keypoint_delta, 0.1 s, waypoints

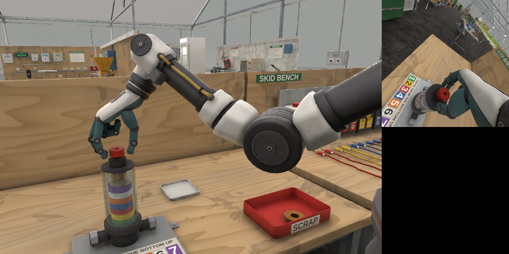R -171 195 566, 0 100 1, -95 0 -31, 42, tips 15 18 124, 24 75 125, 6 75 125, -10 40 66, -22 40 59. Base. Camera 413, 0 24 97, 100 1 0

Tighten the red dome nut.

R500499503474500517524499476t500504500i500494500m500494500r500500500l501499500 B501500500
